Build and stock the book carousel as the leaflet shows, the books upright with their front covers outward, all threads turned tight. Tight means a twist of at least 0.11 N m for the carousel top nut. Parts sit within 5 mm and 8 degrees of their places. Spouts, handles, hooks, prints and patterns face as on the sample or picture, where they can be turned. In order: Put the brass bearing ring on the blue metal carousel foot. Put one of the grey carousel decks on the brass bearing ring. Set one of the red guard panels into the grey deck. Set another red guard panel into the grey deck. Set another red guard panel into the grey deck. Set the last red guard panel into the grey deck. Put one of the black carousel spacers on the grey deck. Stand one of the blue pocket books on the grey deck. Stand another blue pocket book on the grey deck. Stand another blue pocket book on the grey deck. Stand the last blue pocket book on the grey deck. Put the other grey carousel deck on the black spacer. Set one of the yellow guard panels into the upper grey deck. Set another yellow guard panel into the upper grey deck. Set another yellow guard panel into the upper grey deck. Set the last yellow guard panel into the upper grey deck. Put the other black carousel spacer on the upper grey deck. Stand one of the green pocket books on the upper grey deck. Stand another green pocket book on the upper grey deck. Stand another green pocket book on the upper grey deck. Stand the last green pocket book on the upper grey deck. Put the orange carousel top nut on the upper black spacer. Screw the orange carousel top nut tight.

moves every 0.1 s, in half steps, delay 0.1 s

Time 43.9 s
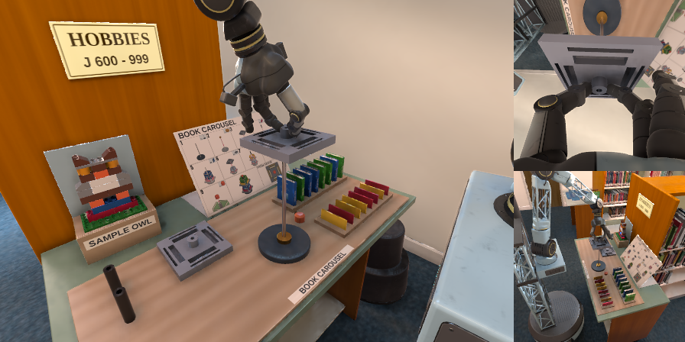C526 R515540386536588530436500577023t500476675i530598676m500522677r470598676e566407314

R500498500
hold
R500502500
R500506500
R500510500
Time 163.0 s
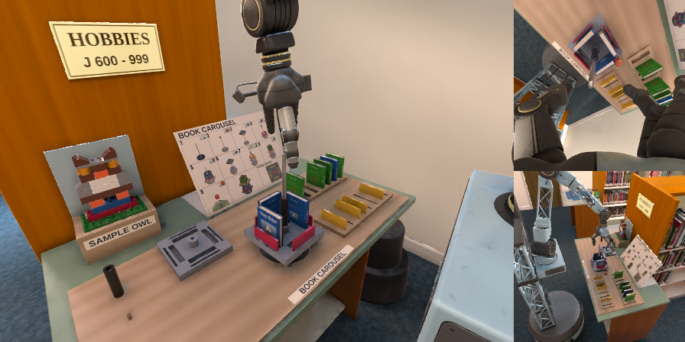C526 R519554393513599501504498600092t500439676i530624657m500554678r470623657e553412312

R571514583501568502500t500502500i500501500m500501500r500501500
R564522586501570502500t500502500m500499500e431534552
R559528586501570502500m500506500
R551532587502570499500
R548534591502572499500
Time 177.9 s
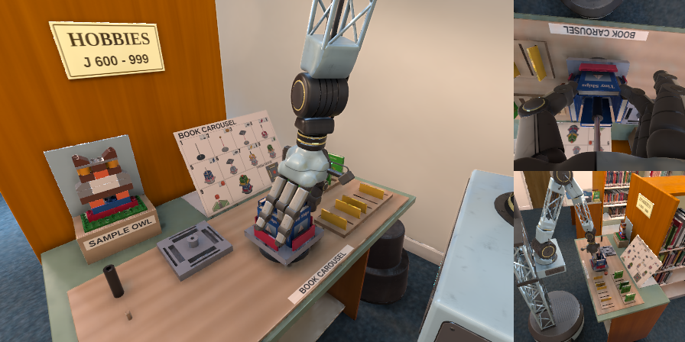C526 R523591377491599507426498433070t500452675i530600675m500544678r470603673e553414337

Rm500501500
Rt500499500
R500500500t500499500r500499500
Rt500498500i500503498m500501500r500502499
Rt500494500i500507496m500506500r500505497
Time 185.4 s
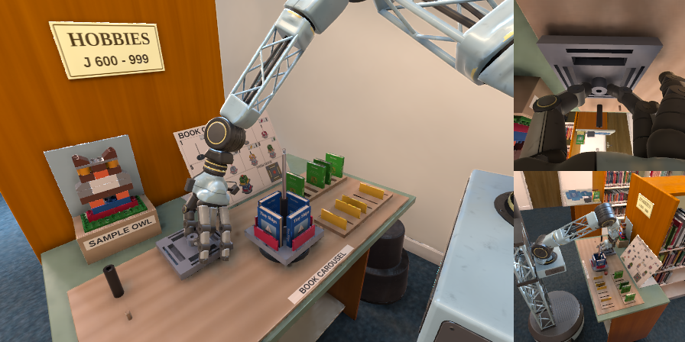C526 R454611385463588471563500422023t500476674i530606670m500521677r470606671e555462410

R513428499503524497500i500492504e523430456
R518430492504538494500e510410429
R523438493505546491500i500496502r500498501e496402406
R524442495504552490500e490404396
R525444498503556490500e488412392
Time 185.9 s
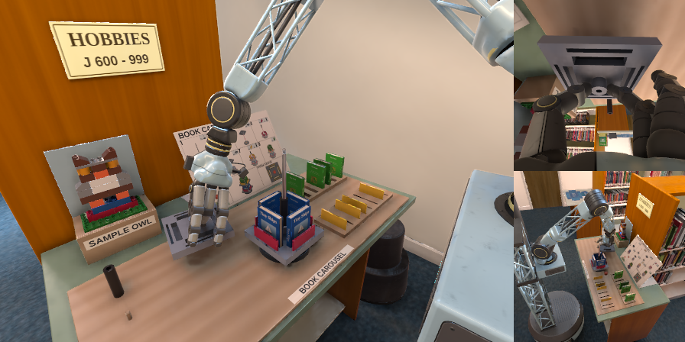C526 R458594384461591485538501407023t500476674i530596676m500521677r470599675e559444397

R527446498503558492500e488418386
R526444500501558493500e487424378
R524442501500558496500e490432376
R523442503501560497500e496440385
R523446503501558497500e501452396
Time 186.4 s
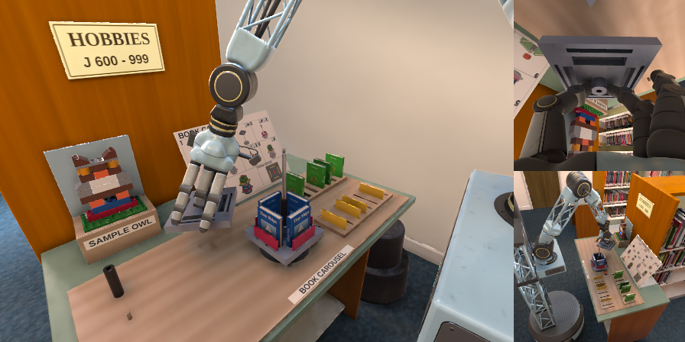C526 R465580385463593505487500401023t500476674i530595676m500521677r470598675e557423368

R523448503502558499500e505460403
R523450503502556499500e509468412
R523452503503554501500e512472424
R523456503503552501500e513478436
R522458502503552501500e513482443
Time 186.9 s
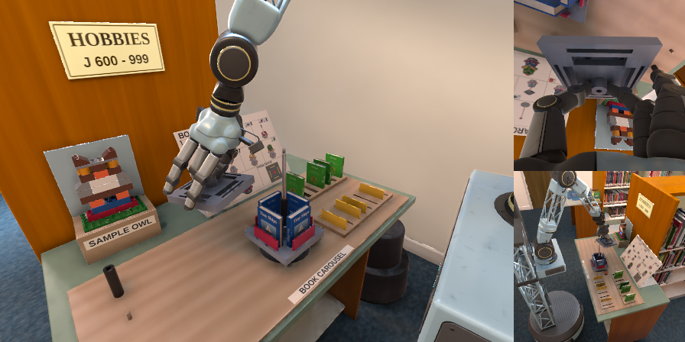C526 R471567386469593522441500419023t500476674i530595676m500521677r470598675e560413345

R522458502503552501500e511484443
R522456500505554502500e511486448
R524454501505558502500e513488453
R529448501505566502500
R533440502507574501500
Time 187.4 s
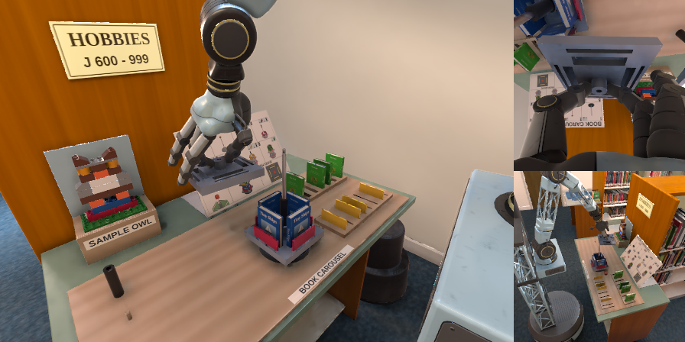C526 R476558386480592535413500451023t500476674i530595676m500521677r470598675e563409332

R535434501507580501500
R536434503506582500500
R538442504506584498500
R543448504506582498500
R546462501505582496500
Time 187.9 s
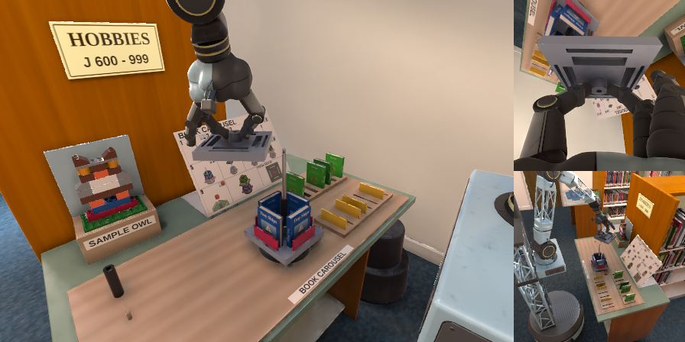C526 R487541387511589543403499526023t500476674i530595676m500521677r470598675e566408325

R550476501503580497500
R543496500500568496500
R534508499500550496500
R521510498501528497500
hold
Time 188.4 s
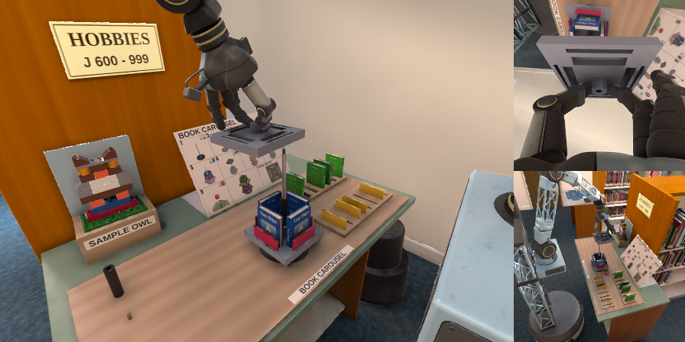C526 R499538387535588532433500575023t500476674i530595676m500521677r470598675e562409327

hold
hold
R517502499
R536504498498502501500
R550504497
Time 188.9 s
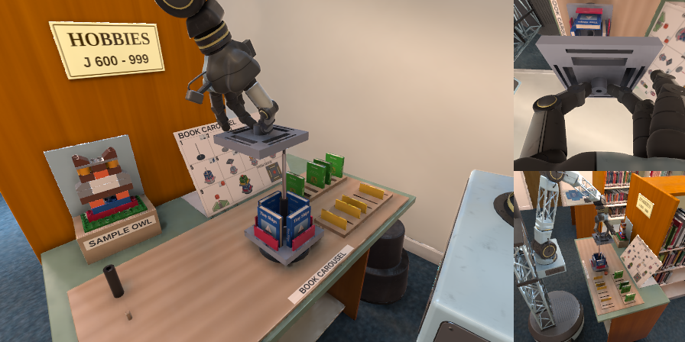C526 R501538387536588531435500576023t500476674i530595676m500521677r470598675e562409327

R553504498500504500500
R549504497
R540504499500502500500
R523500499
R510500498500502500500
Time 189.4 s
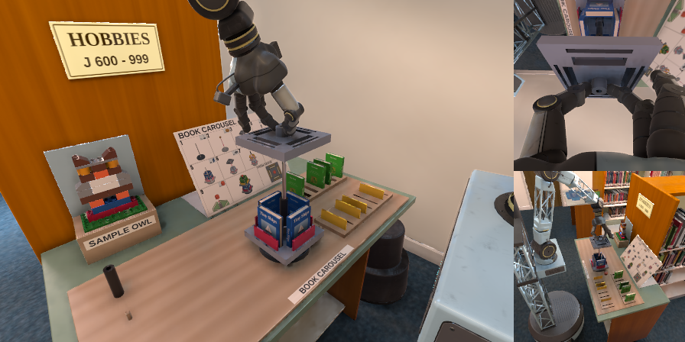C526 R513540386536588530437500577023t500476674i530595676m500521677r470598675e569407325

R499498498
hold
hold
hold
R500502500
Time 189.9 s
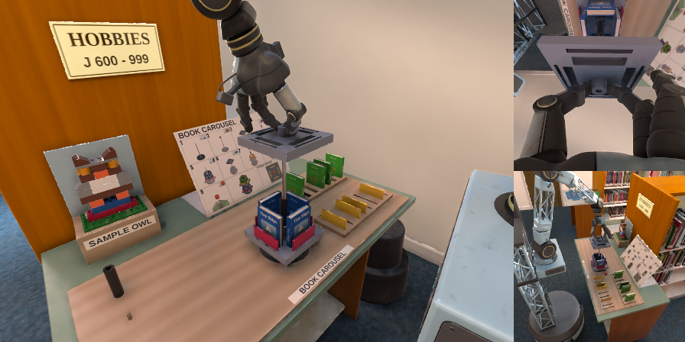C526 R513540386536588530437500578023t500476674i530595676m500521677r470598675e570407325

R500504500
R500508500
R500510500
R500510500
R500508500
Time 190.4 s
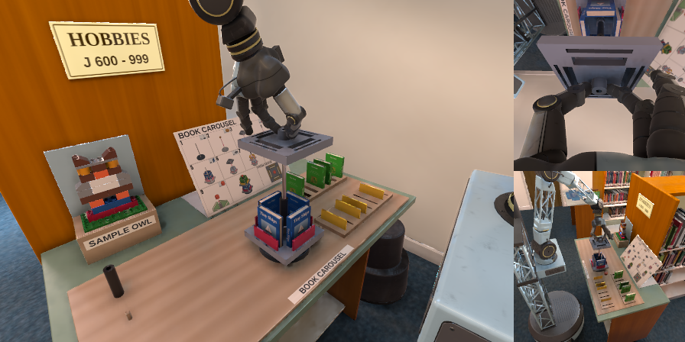C526 R513542386536588530437500578023t500476674i530595676m500521677r470598675e569407325

R500508500
R500510500
R500510500
R500508500
R500508500
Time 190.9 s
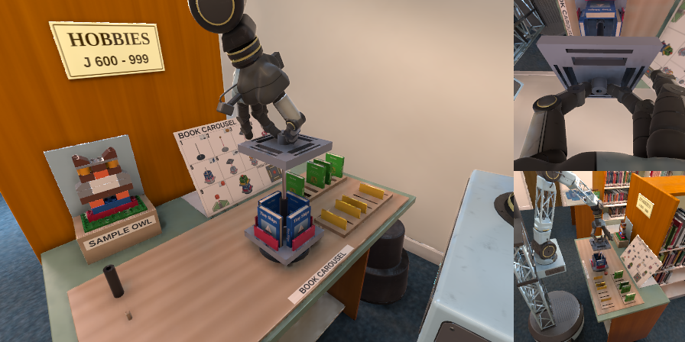C526 R513544386536588530437500578023t500476674i530595676m500521677r470598675e567408326

R500508500
R500508500
hold
hold
hold
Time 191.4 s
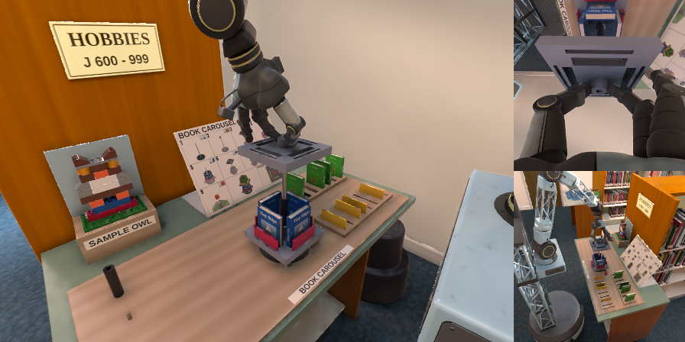C526 R513546386536588530437500578023t500476674i530595676m500521677r470598675e566408327

R500518500
R500540500
R501558502
R500562500
R501566502
